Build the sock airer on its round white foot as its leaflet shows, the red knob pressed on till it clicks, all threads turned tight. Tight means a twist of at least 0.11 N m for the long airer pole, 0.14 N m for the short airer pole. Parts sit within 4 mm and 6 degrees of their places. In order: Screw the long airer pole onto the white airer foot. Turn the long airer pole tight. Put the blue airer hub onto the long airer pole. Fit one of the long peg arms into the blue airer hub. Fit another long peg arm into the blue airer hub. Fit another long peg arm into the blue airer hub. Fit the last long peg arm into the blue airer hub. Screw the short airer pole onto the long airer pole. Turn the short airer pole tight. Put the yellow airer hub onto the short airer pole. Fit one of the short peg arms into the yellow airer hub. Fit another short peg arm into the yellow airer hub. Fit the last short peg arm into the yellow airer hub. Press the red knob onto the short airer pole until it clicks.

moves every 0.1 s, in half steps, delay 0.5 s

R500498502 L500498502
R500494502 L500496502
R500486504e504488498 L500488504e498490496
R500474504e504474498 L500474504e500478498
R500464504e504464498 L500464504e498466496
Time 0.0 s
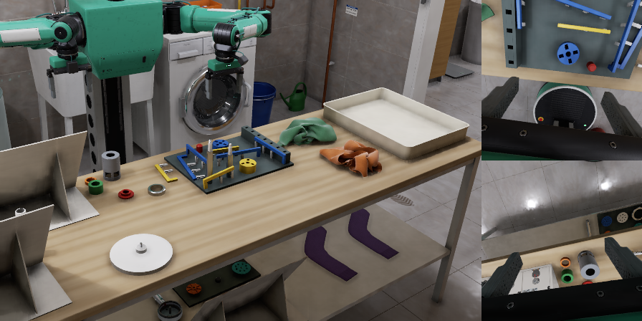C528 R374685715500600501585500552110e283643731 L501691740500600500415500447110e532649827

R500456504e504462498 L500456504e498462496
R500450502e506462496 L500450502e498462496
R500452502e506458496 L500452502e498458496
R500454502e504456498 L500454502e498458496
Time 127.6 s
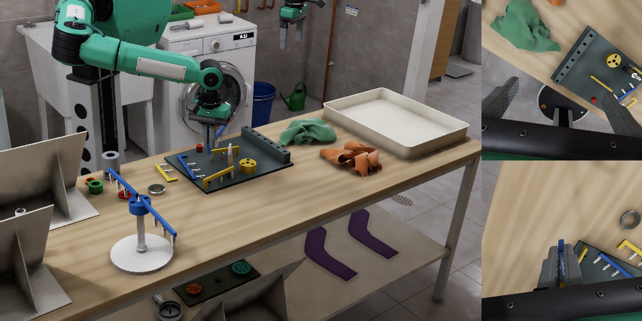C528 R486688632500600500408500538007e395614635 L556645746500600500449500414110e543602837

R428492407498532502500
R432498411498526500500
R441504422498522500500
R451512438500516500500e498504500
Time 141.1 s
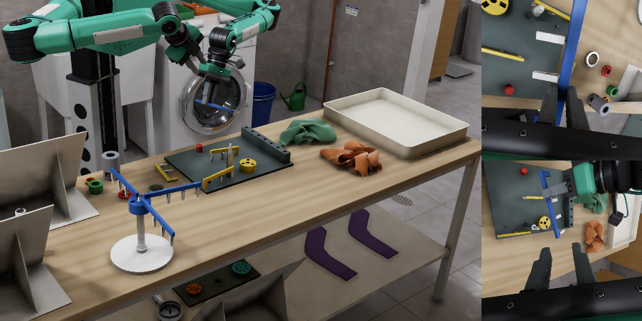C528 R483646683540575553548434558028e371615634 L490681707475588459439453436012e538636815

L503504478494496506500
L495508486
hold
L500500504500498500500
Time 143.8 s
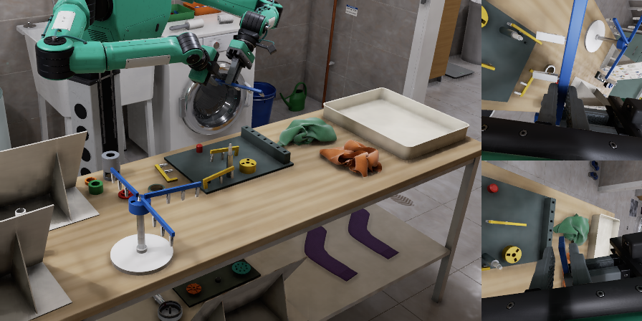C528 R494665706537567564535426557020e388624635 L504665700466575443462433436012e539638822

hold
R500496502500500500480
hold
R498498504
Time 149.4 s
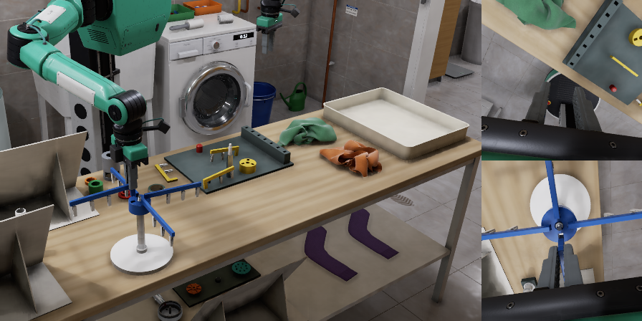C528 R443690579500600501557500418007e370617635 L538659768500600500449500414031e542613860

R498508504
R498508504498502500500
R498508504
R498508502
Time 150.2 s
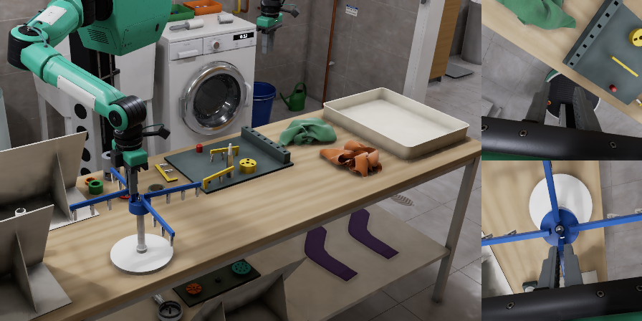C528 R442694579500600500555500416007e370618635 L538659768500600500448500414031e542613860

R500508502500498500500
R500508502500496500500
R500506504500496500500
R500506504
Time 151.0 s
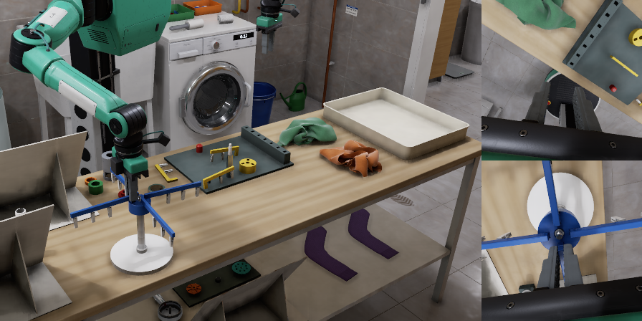C528 R442699579500600500557501418007e371620635 L538659768500600500448500414031e542613860

hold
R500498502
hold
hold
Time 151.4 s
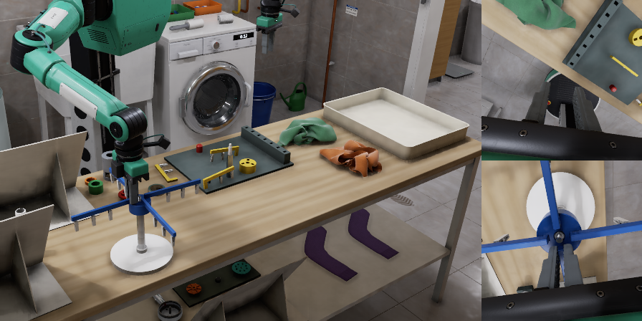C528 R443701579500600500558501418007e372620635 L538659768500600500448500414031e542613860

hold
hold
hold
R498498504500500498512
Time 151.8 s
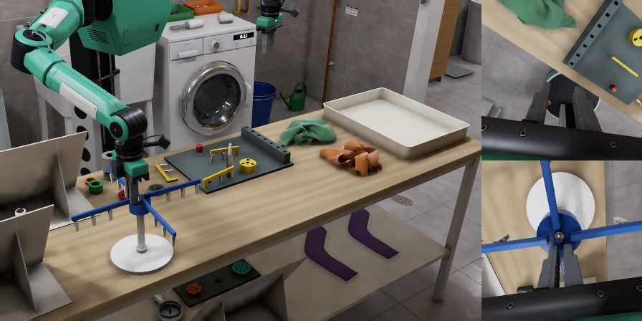C528 R443701579500600501558501418007e372621635 L538659768500600500448500414031e542613860

hold
hold
R500496504
R500492504
R500480502
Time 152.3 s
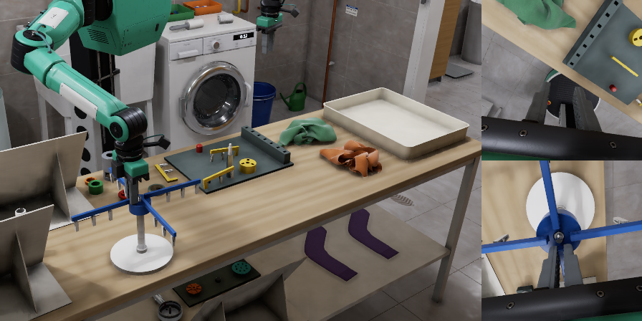C528 R442701579500600501558500418019e372621635 L538659768500600500449500414031e542613860

R500464508500498500500
R507450520500492500500
R520444539498486500500
R537454571500478502500
R552470594500472502500
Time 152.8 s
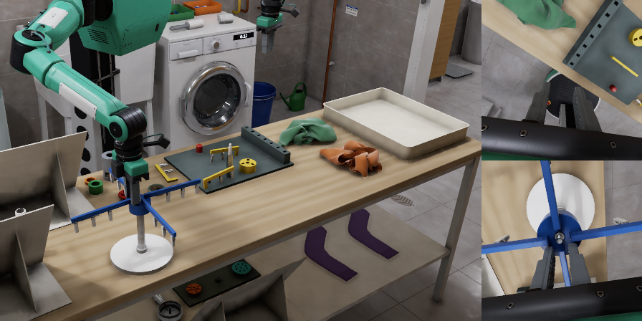C528 R443699579501600501558500418019e371620635 L538659768500600500449500414031e542613860

R556482602500466500500
R556490602500462500523
R556496602500460500500e532494497
R556498604500458500500
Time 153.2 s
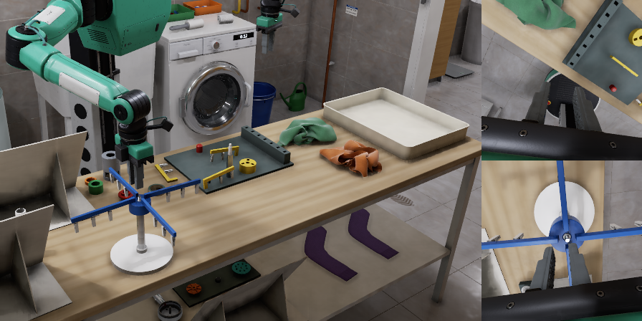C528 R447689588500600501566500425019e368617635 L538659768500600500448500414031e542613860

R556500604500456500500
R556504604502456500500
R556506604502454500500
R554508602500454500500e562500502
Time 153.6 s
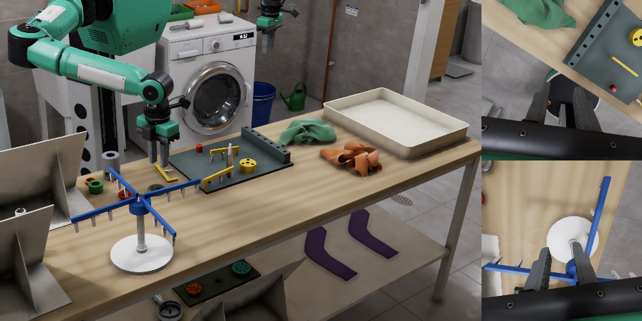C528 R462687612500600500587500450042e372616634 L538659768500600500449500414031e542613860

R554510602500454500500
R556510602500454500500
R556514602500456500500
R554518602500456500500
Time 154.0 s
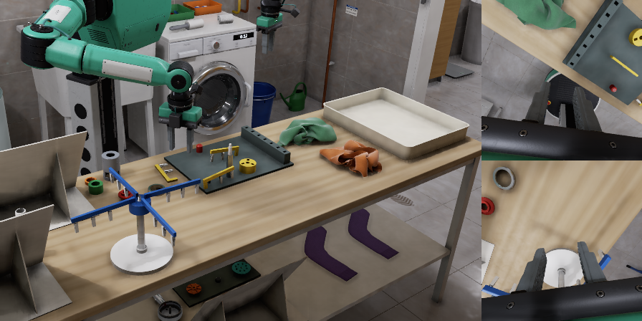C528 R474688632500600500598500479042e381617634 L538659768500600500449500414031e542613860

R554520600500458500500
R554522598500462500500e589510526
R552528598500464500500e587510531
R548534590502468500500
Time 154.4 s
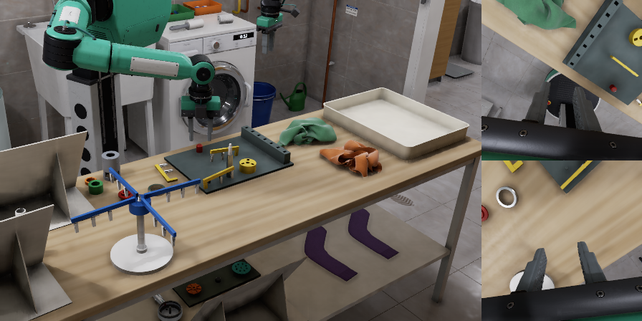C528 R486691655500600500599501514042e397618636 L538659768500600500449500414031e542613860

R539538574502476500500
R528536553500484498500
R513532529500490498500
R505524514500492498500
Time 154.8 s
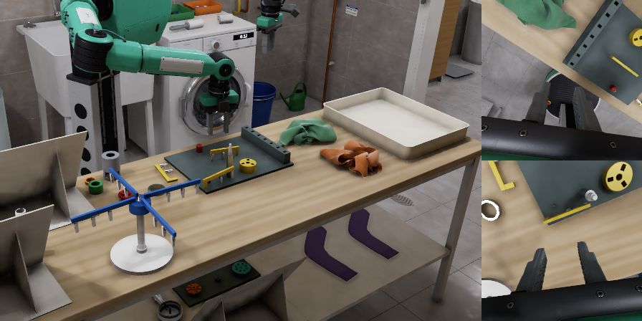C528 R500698679499600500588501547042e416620641 L538659768500600500449500414031e542613860

R500512504
R498502500500500500500
hold
hold
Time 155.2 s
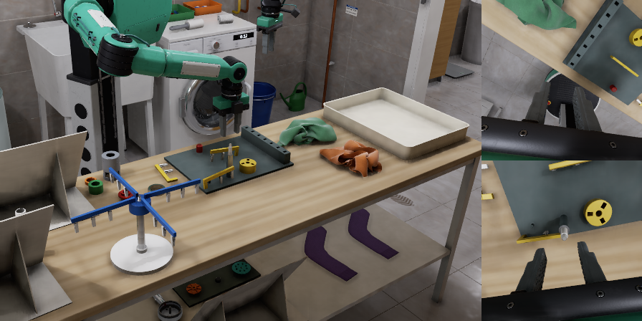C528 R506706689499600500582501557042e427625646 L539659768500600500448500414031e542613860

hold
hold
R496500498
R494502496
hold
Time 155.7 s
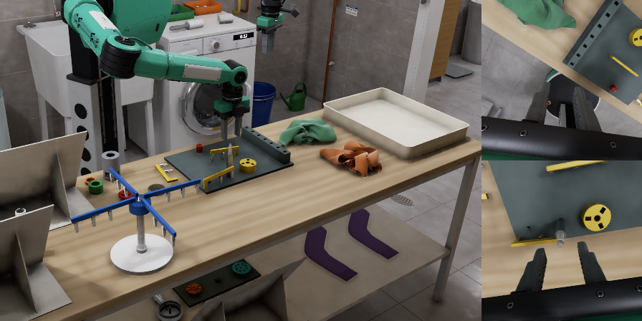C528 R506707689499600500582500557042e427626647 L538659768500600500449500414031e542613860

hold
hold
R498514500
R498532500
R498548500
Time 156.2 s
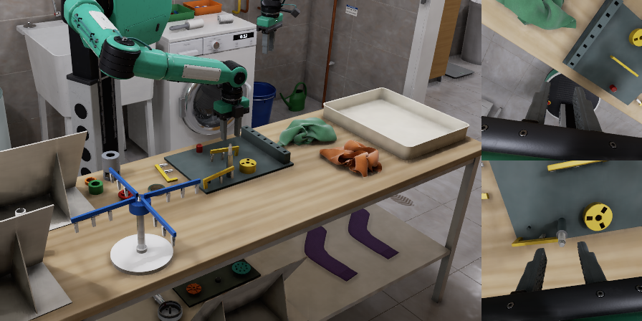C528 R506708689499600500582500557042e427626646 L538659768500600500449500414031e542613860

R500556500
R498560500
R498556502
R498546500
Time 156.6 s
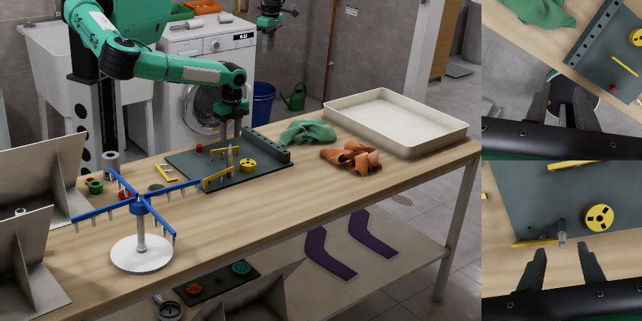C528 R506711689499600500582501557042e427628647 L538659768500600500449500414031e542613860

R498534500
R498522500
R498512502
hold
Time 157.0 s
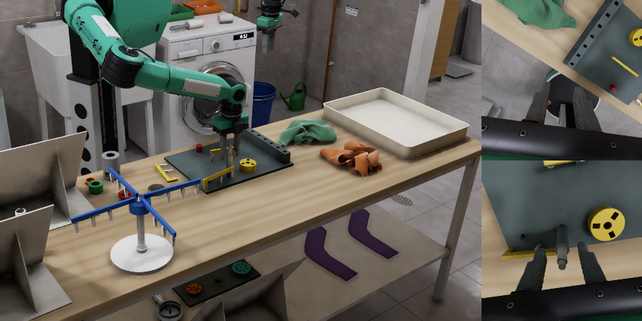C528 R506724689499600500582501557042e428635649 L538659768500600500448500414031e542613860

R498498500
R498498500500500500460
R498498500500500500460
R498498500500500500468
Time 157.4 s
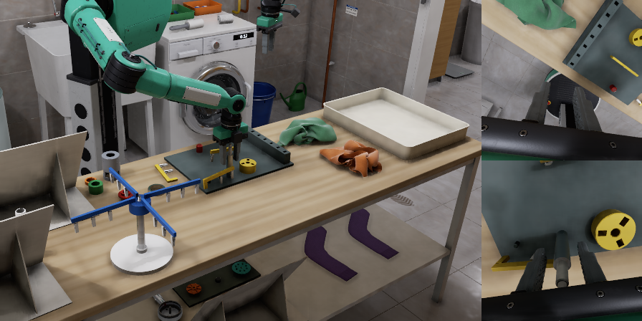C528 R506731689499600500582500557042e429638650 L538659768500600500448500414031e542613860

hold
R498496500
R498490500
R498482500
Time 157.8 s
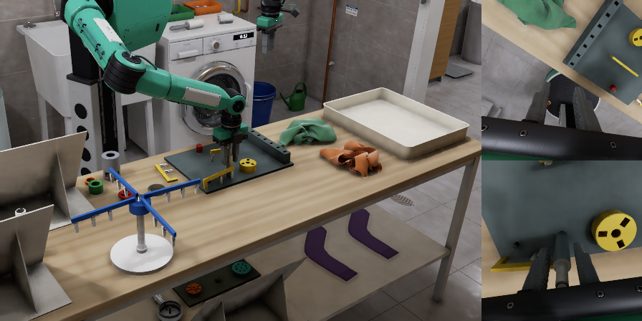C528 R506731688499600500582501557019e429639650 L538659768500600500449500414031e542613860

R498466502
R498452502
R496454500
R496466500
R498482502
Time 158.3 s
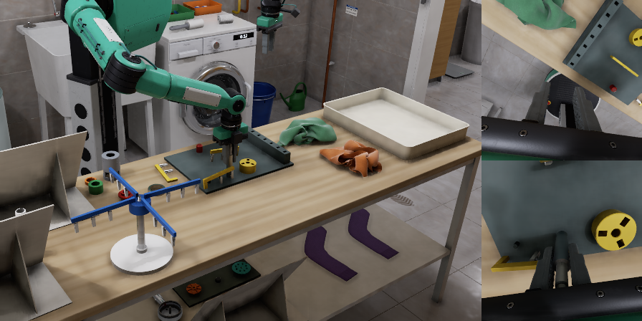C528 R506729688499600500582501557019e429638650 L538659768500600500449500414031e542613860

hold
hold
hold
R494478494
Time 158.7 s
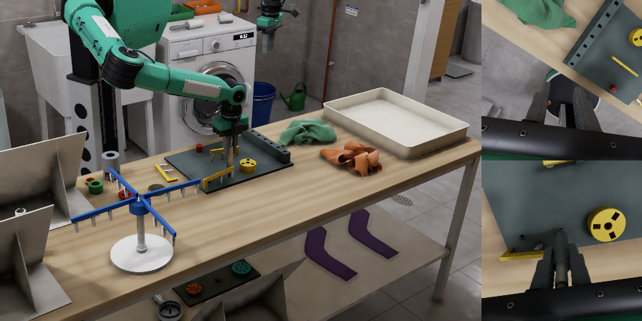C528 R506720689499600500582500557019e428633648 L538659768500600500448500414031e542613860

R487458482
R476446463500502500500e471466479
R466444441500504500500
R455440424
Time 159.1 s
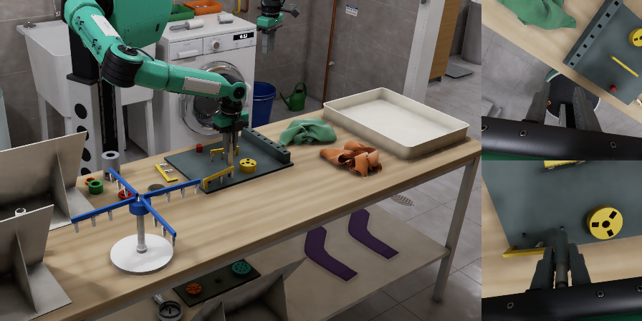C528 R506719688499600500582501557019e428633648 L539659768500600500449500414031e542613860

R448444412500504500500
R446448406
R446450404500504500500
R446454406500506500500
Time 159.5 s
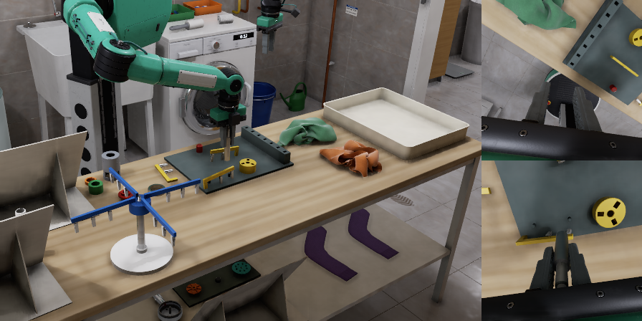C528 R500707678500600500583500556019e420626643 L538659768500600500448499414031e542613860

R444456406500506502500e435474487
R444458402500506502500
R446458402498506500500
R444462402498504500500
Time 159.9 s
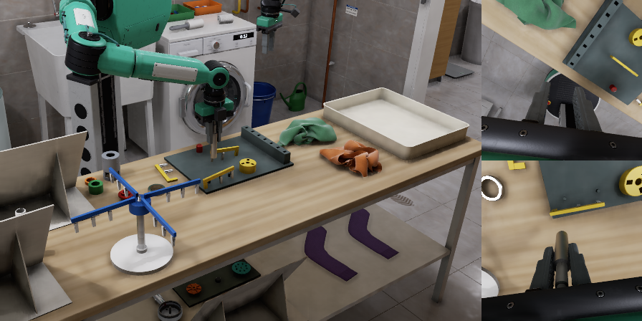C528 R488696657500600500585500553019e402620637 L538659768500600500449500414031e542613860

R444464402500504500500
R444466402500506500500
R444468402498506500500
R442470400498504500500
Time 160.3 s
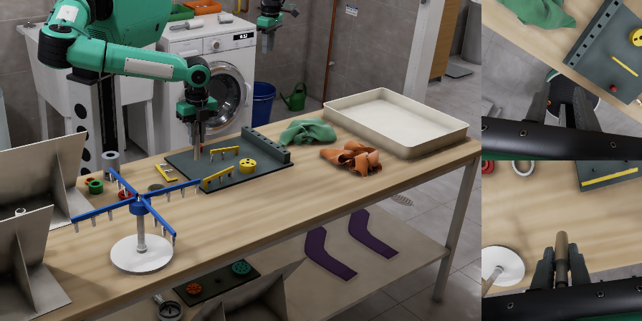C528 R476687635500600500587500550019e386615634 L538659768500600500449500414031e542613860

R444472402500504500500e480490503
R444478400500504500500e490492500
R444484402498504500500e496496500
R451496416498504500500
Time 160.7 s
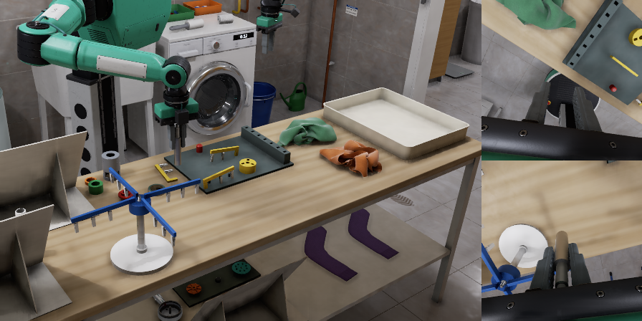C528 R463680612500600500589500546019e374614634 L538659768500600500448500414031e542613860

R461506434
R476518459498502500500
R489522482
R496514496
